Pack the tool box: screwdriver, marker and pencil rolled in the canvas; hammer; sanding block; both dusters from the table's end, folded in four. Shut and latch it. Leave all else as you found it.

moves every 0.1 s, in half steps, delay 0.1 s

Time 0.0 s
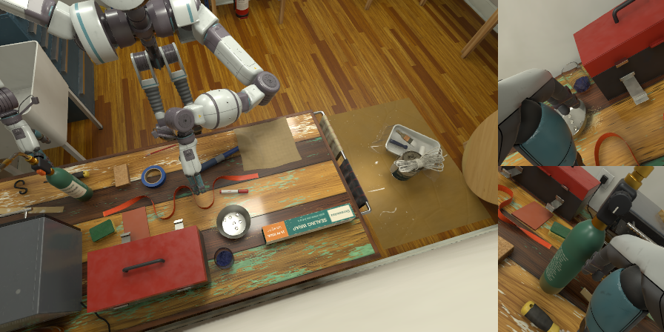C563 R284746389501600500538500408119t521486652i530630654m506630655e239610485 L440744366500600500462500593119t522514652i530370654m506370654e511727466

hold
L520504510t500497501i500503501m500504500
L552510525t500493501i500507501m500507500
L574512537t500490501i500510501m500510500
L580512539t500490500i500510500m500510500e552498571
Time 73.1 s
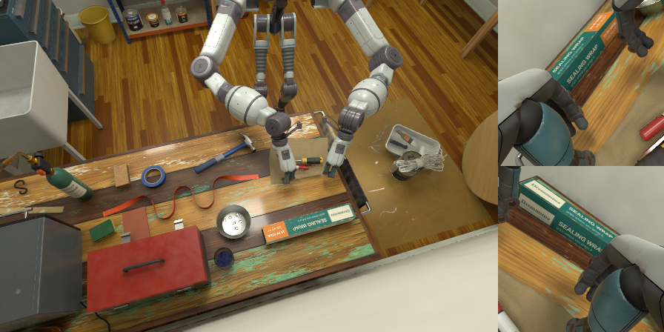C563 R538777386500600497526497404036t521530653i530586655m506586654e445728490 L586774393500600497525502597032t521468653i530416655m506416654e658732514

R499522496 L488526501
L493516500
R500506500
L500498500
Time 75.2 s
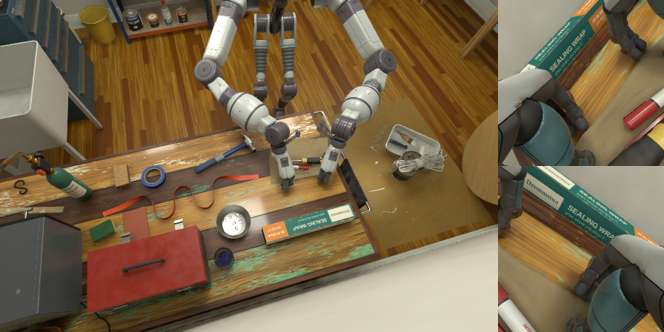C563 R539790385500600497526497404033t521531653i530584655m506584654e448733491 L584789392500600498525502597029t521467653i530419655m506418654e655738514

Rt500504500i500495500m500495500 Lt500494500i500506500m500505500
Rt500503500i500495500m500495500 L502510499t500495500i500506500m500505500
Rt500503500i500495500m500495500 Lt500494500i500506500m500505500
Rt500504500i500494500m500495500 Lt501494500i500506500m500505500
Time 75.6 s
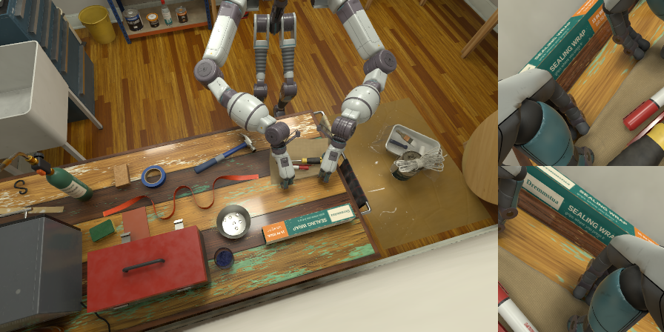C563 R539790385500600497526497404023t521534653i530577655m506577654e448733491 L584789393500600498525502597017t521463654i530427655m506424654e655738514

R500504497t500504500i500494500m500495500 L502510499t501493500i500507500m500505500
Rt500504500i500494500m500495500 Lt501493499i500507499m500505500
Rt500504500i500494500m500495500 Lt500493499i500507499m500505500
Rt500504500i500494500m500495500 Lt500493500i500506500m500505500
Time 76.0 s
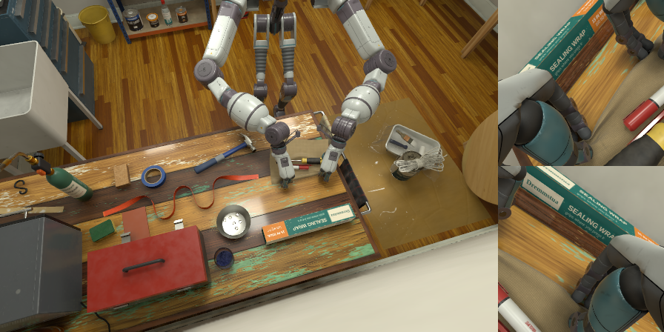C563 R539790385500600497526497404012t521538653i530570655m506571654e448733491 L584789393500600498525502597003t521456653i530435655m506431655e655738515

Rt500505500i500494500m500495500 Lt500495500i500505500m500505500
Rt500505500i500493499m500495500 Lt501500500m500505500
Rt500505500i500494499m500495500 L502510499m500506500
Rt500505500m500495500 Lt501490497i500505498m500502499
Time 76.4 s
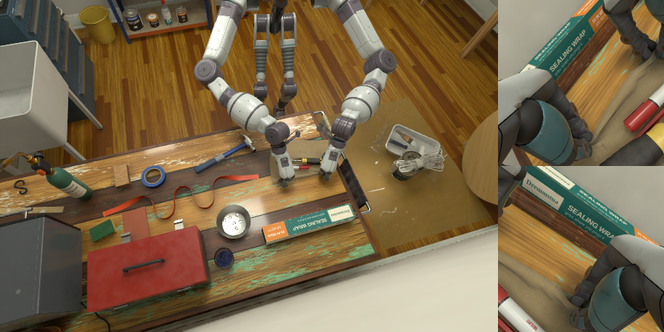C563 R539790385500600497526497404000t521543653i530563655m506565655e448733491 L584789392500600497525503597000t521455654i530439654m506437655e655738515

Rt500506500m500495500 Lt503477492i499513494m501504496
Rt500507500 Lt504465486i498520491m501507495
Rt501509498i500494498m500498499 Lt506464484i498520490m501508495
Rt502522492i499485494m500493496
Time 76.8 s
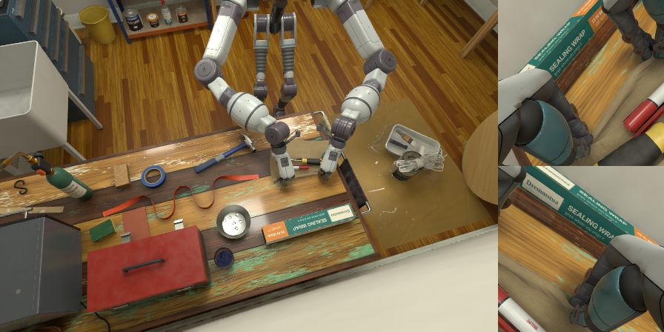C563 R539790385500600497526497404000t521545655i530563655m506561655e448733491 L584789393500600497525503597000t520451653i531442653m506438653e655738515

Rt504535485i498477490m501490494 Lt506465484
Rt505538483i498475488m501489494
hold
hold
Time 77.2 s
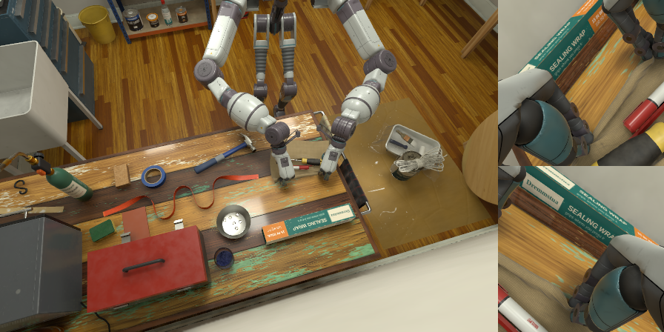C563 R539790385500600497526497404000t521547654i531562655m504557653e448733491 L584789393500600497525503597000t520450653i531442654m506438653e655738515

hold
hold
R500492503497498500500 L501498502497500500500
R500482507494498499500 L502488506493500500500
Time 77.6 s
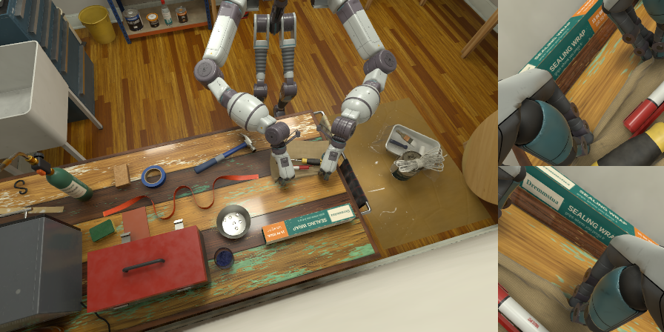C563 R539789385500600496527496404000t521547654i531562655m504557653e447733491 L584789393500600497525503597000t520450653i531441654m506438653e656738515

R500474510492500499500 L502480509492500499500
R500472513492502499500e479494506 L500474510490500500500
R500472520488500501500e474496509 L497474515488500501500
R499474528486500501500e468500514 L500478520487500500500
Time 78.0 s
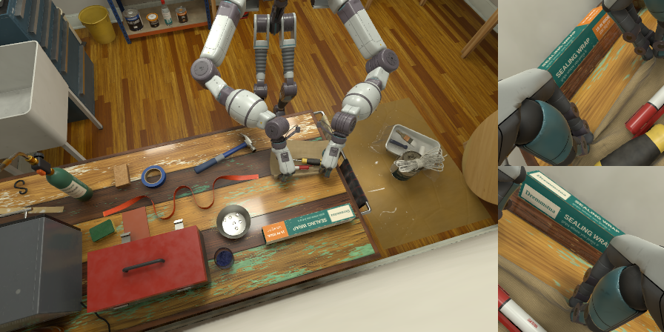C563 R539783388500599489527489404000t521547654i531562655m504557653e442732493 L584784395500599489525511596000t520450653i531441654m506438653e660738518

R499478531484500499500e465504517 L500480523484500499500
R500478533484500499500 L500480523483500501500
R500484536484500499500 L498484527483500501500
R500488540483500501500 L500488530483500501500
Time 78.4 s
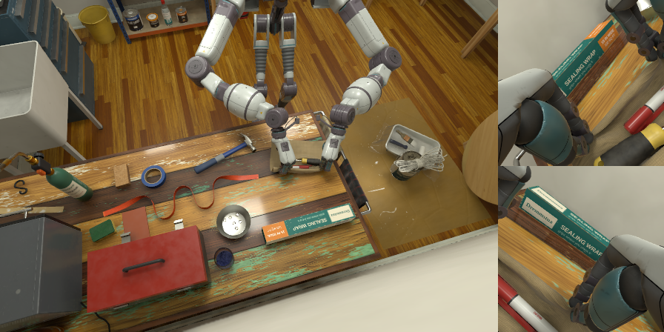C563 R539778394500597477527477406000t521547654i530562655m504557653e435734497 L584779399500597477525523594000t520450653i531441654m506438653e666741525

R498494544483500501500 L500492533483500501500
R500494543482500499500 L499494531482500499500
R499500541484500499500e475516524 L499496531484500499500
R500506540486500501500e479516521 L499500531487500500500
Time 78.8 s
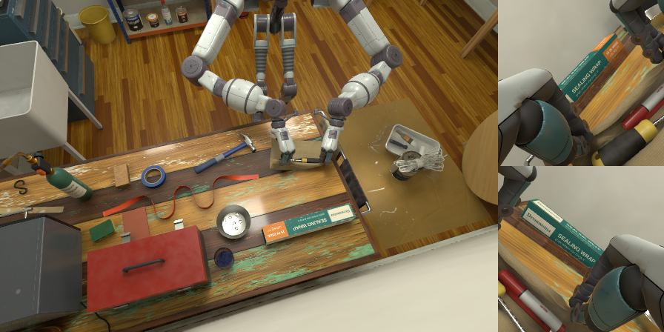C563 R539777403501593464527465410000t521547654i530561655m504557653e429738503 L584778406500593464525535590000t520450653i531441654m506438653e670745533

R499510538487500500500e483520523 L502502529486500498500
R500512536487500500500e484522522 L499506528487500500500
R501506522 L501500517
R500504507 L500502507497500500500
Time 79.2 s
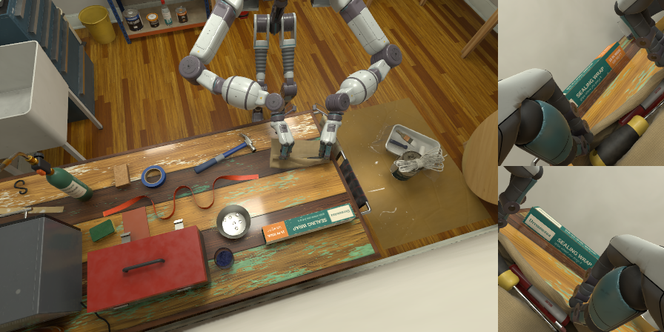C563 R539778410501590456527458413000t521547654i530561655m504557653e426742507 L584778411500590456525542587000t520450653i531441654m506438653e673749539

hold
hold
hold
hold
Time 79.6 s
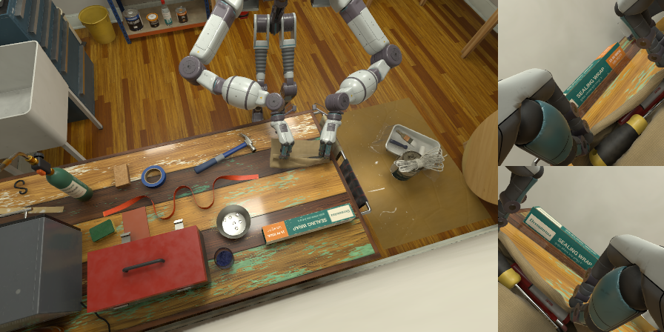C563 R539779410500590456527458413000t521547654i530561655m504557653e426742507 L584778411500590456525543587000t520450653i531441654m506438653e673749539

hold
hold
hold
hold
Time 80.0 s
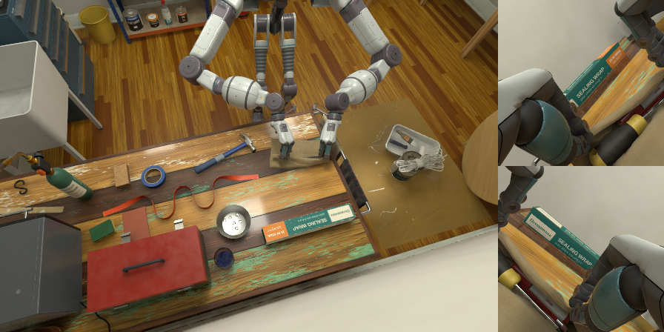C563 R539779410500590456527458413000t521547654i530561655m504557653e426742507 L584778411500590456525543587000t520450653i531441654m506438653e673749539

hold
R501504514493500500500 L500504513494500499500e508504514
R499510528486500501500 L499508526487500500500e512514531
R498514534484500499500 L498508534483500501500
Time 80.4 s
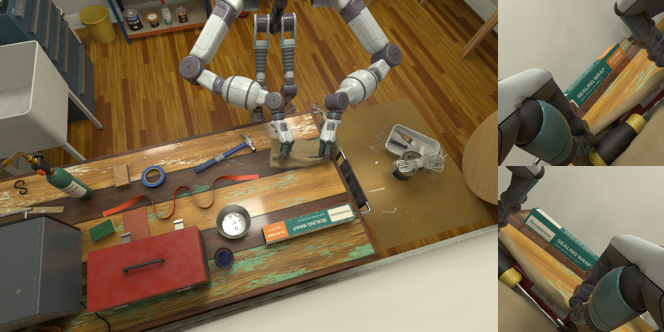C563 R539780413500588452527454415000t521547654i530561655m504557653e425744509 L584779413501588452525546585000t520450653i531441654m506438653e674750542

R500510533483500498500 L500506533483500501500
R500516530484500499500 L499512528484500499500
R499518526486500501500 L499516526486500498500
R500518523486500501500 L498518524486500498500
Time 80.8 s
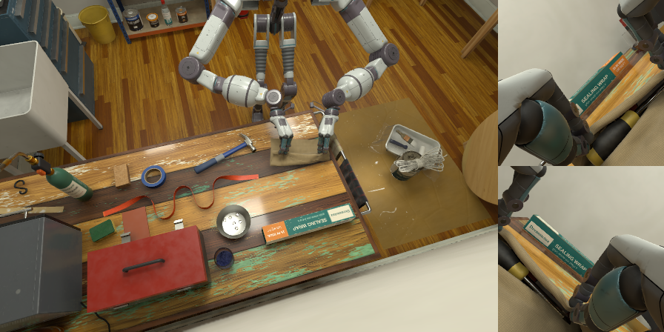C563 R538782419501582442527444421000t521547654i530561655m504557653e423750515 L584781420501582442525556579000t520449653i531441654m506438653e675757551

R501516524484500499500 L500516523486500501500
R500514523487500500500 L499516521487500500500
R499514518487500500500 L501516517487500500500
R499516516487500500500e498514514 L499518516487500500500
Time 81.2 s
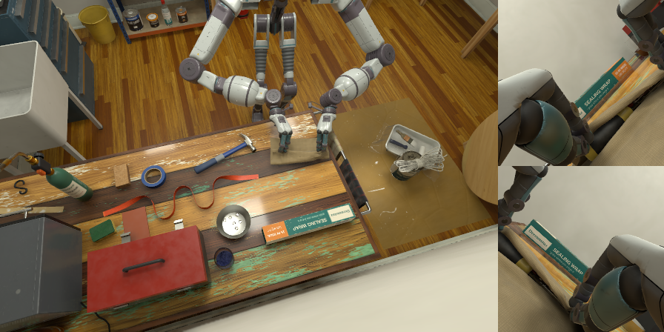C563 R539785423501575434527436428000t521547654i530561655m504557653e422755519 L584783424500575434525564573000t520449653i531441654m506438653e674763559

R499516516490500500500 L500518513490500500500
R500508510 L500512507494500499500
R500504503497500500500
hold
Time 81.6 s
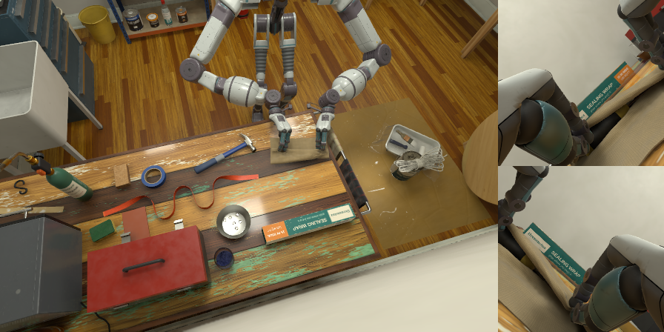C563 R539787425501572430527433431000t521547654i530561654m504557653e422757521 L584785426501572430525567569000t520449653i531441654m506438653e673766563

hold
L502506499
hold
R500500500
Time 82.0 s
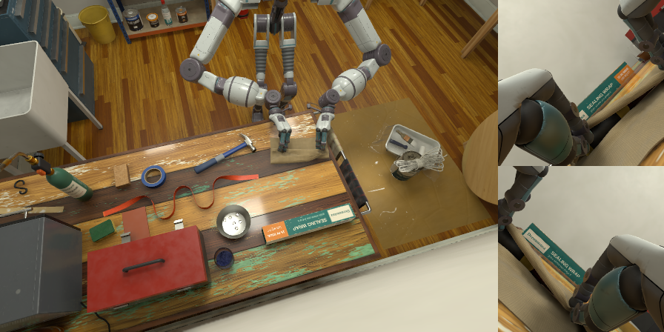C563 R538787425501572430527433431000t521547654i530561654m504557653e422757521 L584785426501572430525567569000t520449653i531441654m506438653e674766563

hold
hold
R500498500t504533485i498480490m502495496 L500504497t505471487i497518491m500507496
Rt502517493i499496498m501505499 L500502500t504487494i499504497m500498499
